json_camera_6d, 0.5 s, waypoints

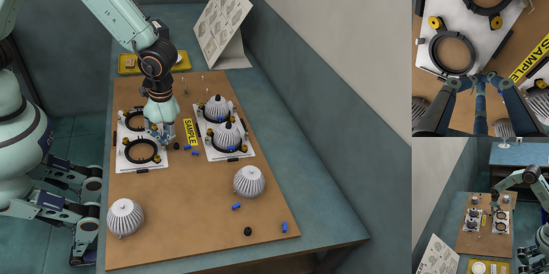R -121 5 828, -5 73 68, 98 -10 17, 0, tips 0 -5 145, 6 5 147, -6 4 148. Base. Camera 637, 4 -73 -69
{"arm": {"position": [-0.121, 0.005, 0.828], "rotation": [-0.192, -0.677, 0.711, 0.980, -0.095, 0.173], "gripper": 0.000, "thumb": [0.000, -0.005, 0.145], "index": [0.006, 0.005, 0.147], "middle": [-0.006, 0.004, 0.148]}, "base": [0.000, 0.000, 0.000]}

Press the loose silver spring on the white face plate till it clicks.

{"arm": {"position": [-0.119, 0.015, 0.837], "rotation": [-0.192, -0.679, 0.709, 0.980, -0.096, 0.173], "gripper": 0.058, "thumb": [0.000, 0.028, 0.119], "index": [-0.034, -0.020, 0.102], "middle": [0.035, -0.019, 0.100]}, "base": [0.000, 0.000, 0.000]}
